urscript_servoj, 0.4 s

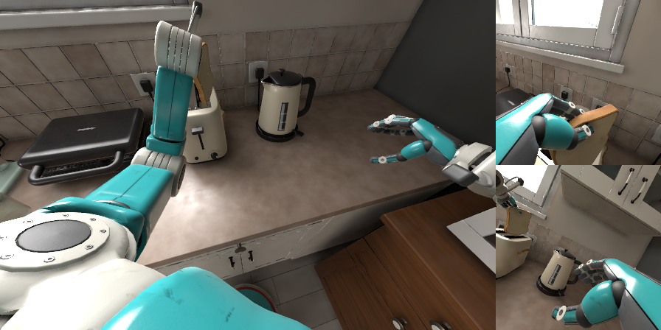R joints 115 56 -119 114 53 -2 76, 383 -45 262, 15 69 -71, 79 35 50, 45, tips 10 3 82, 14 58 83, 3 58 83, -8 59 80, -18 57 72. L joints 46 34 6 105 -10 -90 95, 420 371 321, 89 12 -45, 11 -99 -6, 2, tips 10 -23 82, 14 -36 83, 3 -35 83, -8 -30 80, -18 -31 72. Torso joints 486. Camera 94 39 453, 56 32 -76, 50 -87 0
servoj([2.0120, 0.9789, -2.0817, 1.9842, 0.9211, -0.0334, 1.3220]) # right
rq_move(73) # right
set_thumb([0.010, 0.003, 0.082]) # right
set_index([0.014, 0.058, 0.083]) # right
set_middle([0.003, 0.058, 0.083]) # right
set_ring([-0.008, 0.059, 0.080]) # right
set_little([-0.018, 0.057, 0.072]) # right
servoj([0.8058, 0.5885, 0.0978, 1.8303, -0.1769, -1.5638, 1.6600]) # left
rq_move(245) # left
set_thumb([0.010, -0.023, 0.082]) # left
set_index([0.014, -0.036, 0.083]) # left
set_middle([0.003, -0.035, 0.083]) # left
set_ring([-0.008, -0.030, 0.080]) # left
set_little([-0.018, -0.031, 0.072]) # left
set_torso([0.486])

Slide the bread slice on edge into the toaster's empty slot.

servoj([2.0111, 0.9796, -2.0812, 1.9848, 0.9207, -0.0337, 1.3217]) # right
set_thumb([0.010, 0.004, 0.082]) # right
set_middle([0.003, 0.059, 0.083]) # right
set_ring([-0.008, 0.059, 0.081]) # right
set_little([-0.019, 0.059, 0.072]) # right
servoj([0.9769, 0.6310, 0.0541, 1.4391, -0.3369, -1.4314, 1.7201]) # left
rq_move(255) # left
set_thumb([0.010, -0.024, 0.082]) # left
set_index([0.014, -0.035, 0.082]) # left
set_ring([-0.008, -0.029, 0.080]) # left
